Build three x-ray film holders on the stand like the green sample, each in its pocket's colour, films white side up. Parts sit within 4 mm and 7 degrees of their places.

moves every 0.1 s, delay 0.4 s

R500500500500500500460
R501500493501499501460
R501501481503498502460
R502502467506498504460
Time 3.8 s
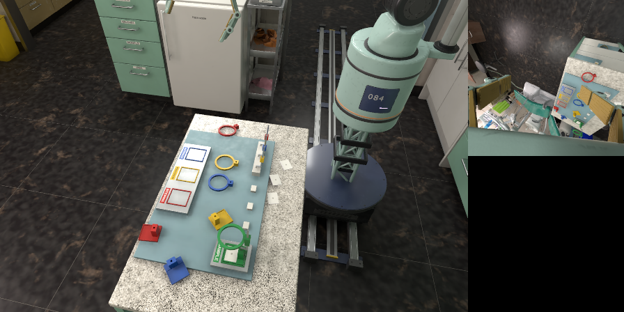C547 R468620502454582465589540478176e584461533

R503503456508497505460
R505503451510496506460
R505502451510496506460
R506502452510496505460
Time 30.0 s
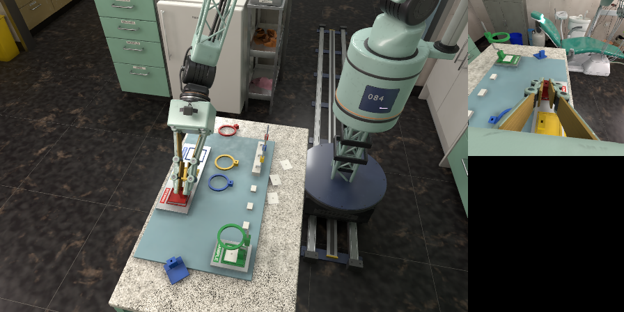C547 R463683389487559420402507521013e522527478

R502504502496500504500
R501502501498499502500
R500501500
hold
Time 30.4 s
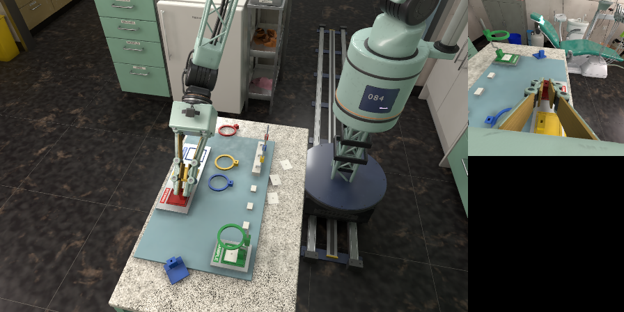C547 R463684389484556419402503522013e521529477

hold
R500501500500500500516
hold
hold
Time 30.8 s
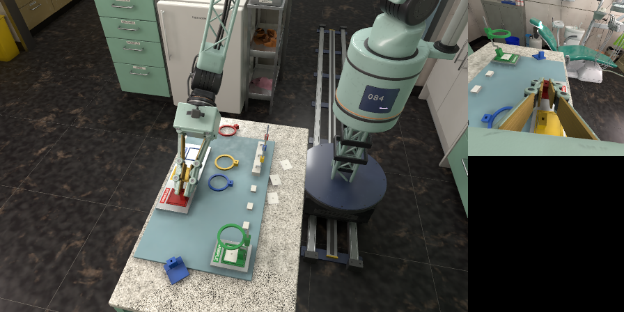C547 R463685390482553417402500521013e519531478

hold
R501498501
R501490504500499500500
R500480505500498500500
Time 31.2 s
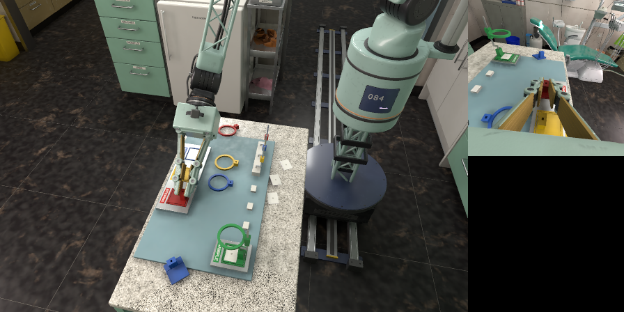C547 R463685390482553417402500521021e519531478

R496472497501493499500
R490471484502489497500
R485477472503486497500
R483484464503484497513
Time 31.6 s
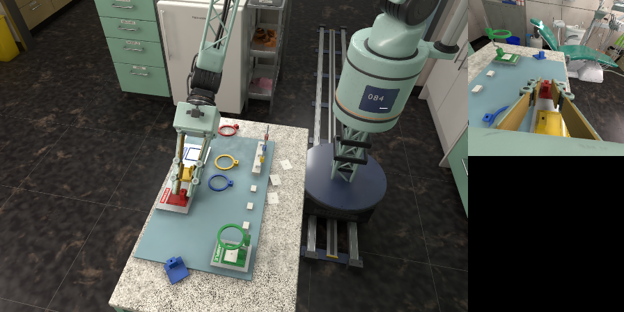C547 R463683390482553417402500521030e520530478

R483490459503483497500
R484494458503482498500
R488497459503484499500
R490500460502485499500
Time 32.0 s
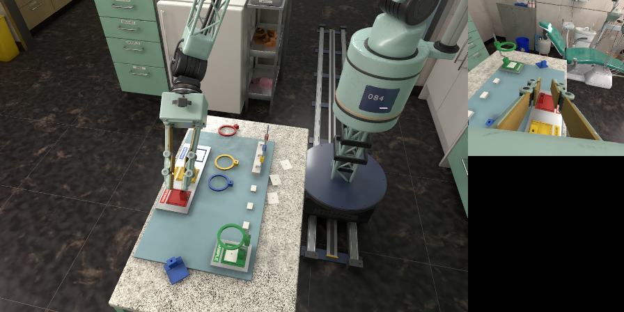C547 R460672385495555417400502507030e522526480

R495503461501487499500
R497506462501488499500
R503507464500489499500
R508509467500490499500
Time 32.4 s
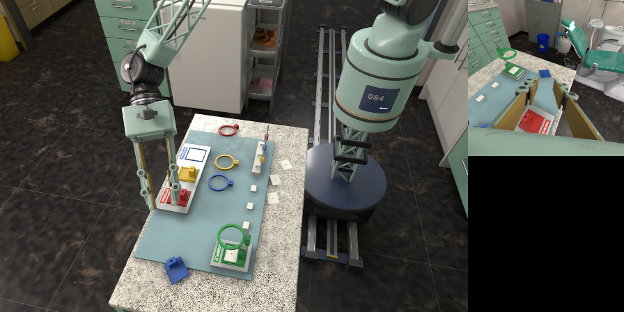C547 R453669368519561423402507481043e517540471

R512511472499491499500
R514510479499494500500
R511510487498497500500
R507507493
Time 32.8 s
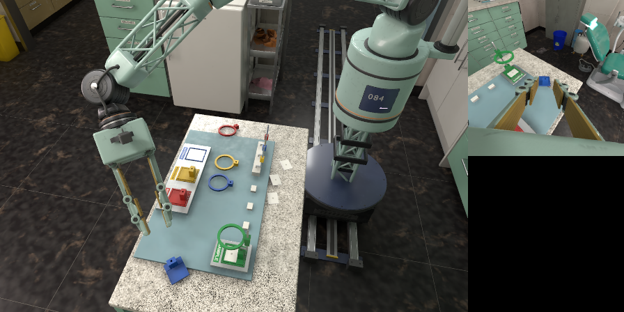C547 R451671352536565433408511462043e513562460

R502506497
hold
R500500500
R499500500500500500500
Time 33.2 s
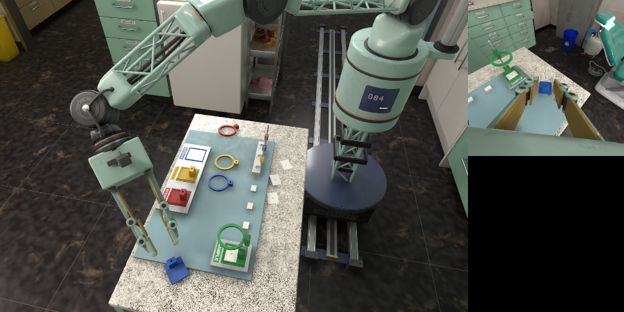C547 R456675343543565438413512453043e513576452

hold
R500500500
R501504499
R502511497
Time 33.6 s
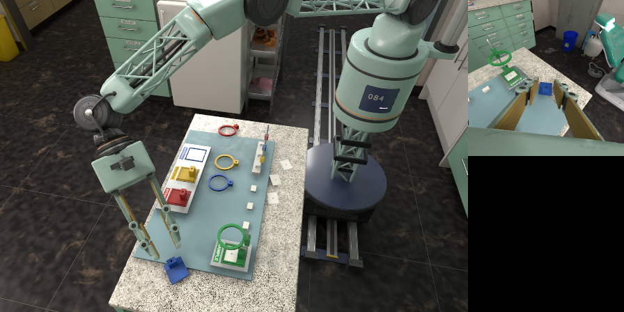C547 R457677342543564437413512453043e513576452

R504518495
R505523494
R504522494
R502516496
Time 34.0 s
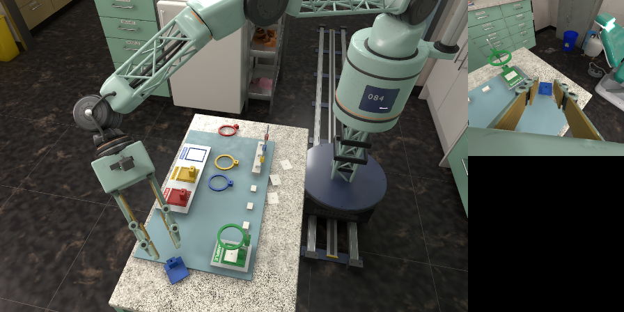C547 R457677342543564437413512453043e513577452

R502508498
R501504499
hold
R500500500
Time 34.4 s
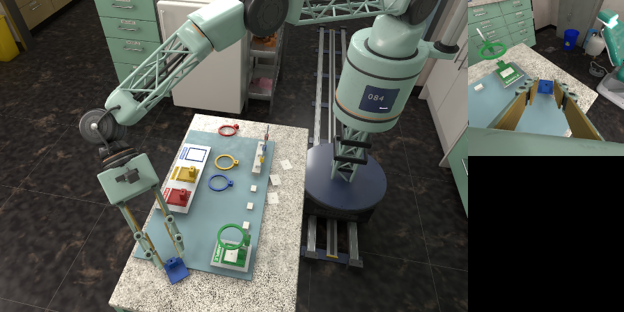C547 R458686340543564437413512452043e513583450

R500499500500500500460
R500500500500500500460
R500500500500500500460
R500500500500500500461
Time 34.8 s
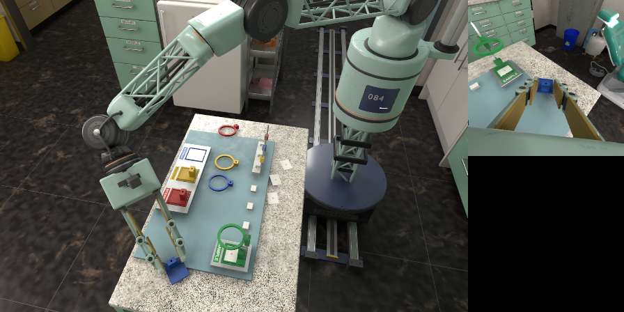C547 R459688339543564437413512452043e513584449

hold
hold
hold
hold
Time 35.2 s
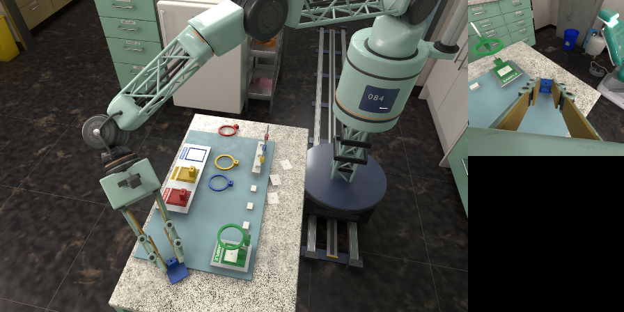C547 R459688339543564437413512452032e513584449

R501492503500502500500
R501485506500505500500
R501482513500509501500
R502487519500512502500
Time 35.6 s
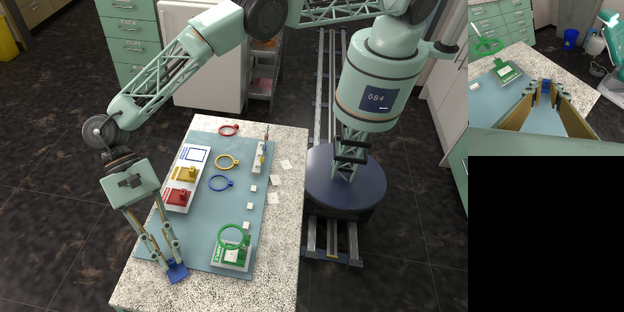C547 R459688339543564437413512452021e513584449

R504488524501514501500
R505489526501516501500
R506490527502517501500
R506492527502517501500
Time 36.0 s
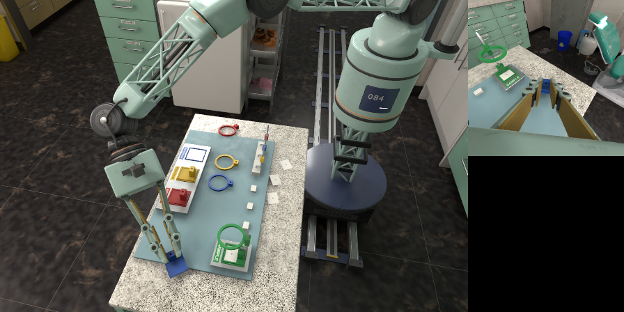C547 R459683343536563431408511461021e515572452

R505492527502517501500
R505493526502518501500
R505494526502518501500
R505495525501518501500
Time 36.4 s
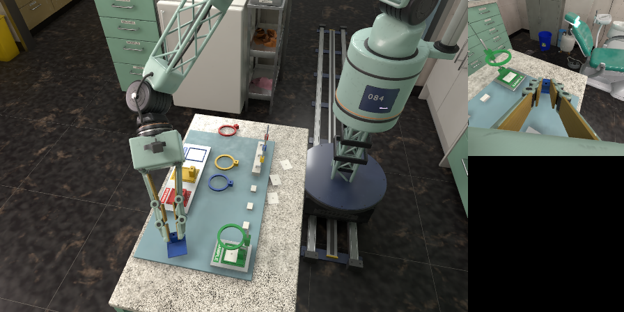C547 R461679352519562424402509483021e520546460

R504496524501518501500
R504496523501518501500
R503496521502517501500
R503497519501517501500
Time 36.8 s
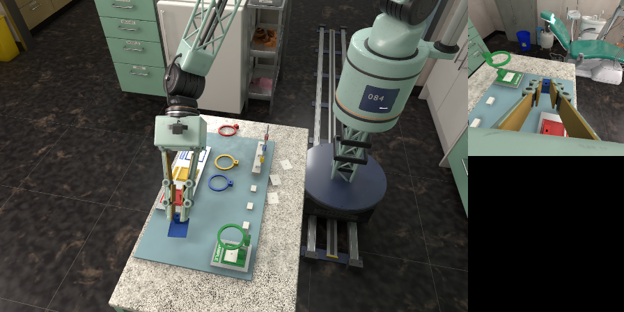C547 R463676364496562422401507511021e527528465

R503497519501517501500
R503496520501518502500
R503496520502518502500
R503497520502519502500
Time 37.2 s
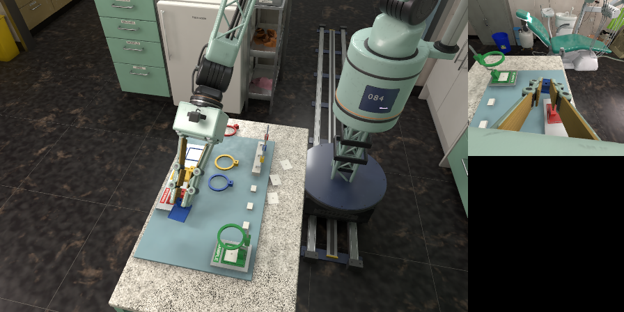C547 R465674376472562427408505539021e534517466

R502498522502520502500
R503497522502520502500
R502497523502521502500
R502498522502521502500
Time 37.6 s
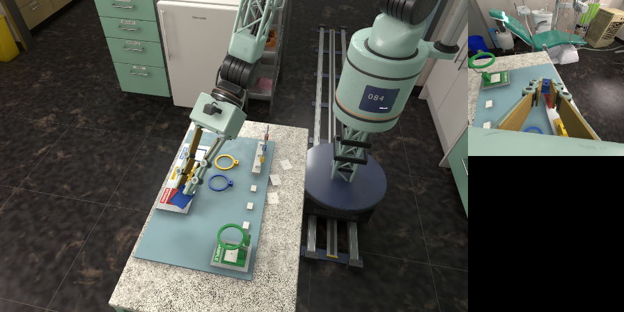C547 R467673384456562435419503558021e542511463

R502498523502521503500
R502498523502521503500
R502498524502521502500
R503499525503521502500
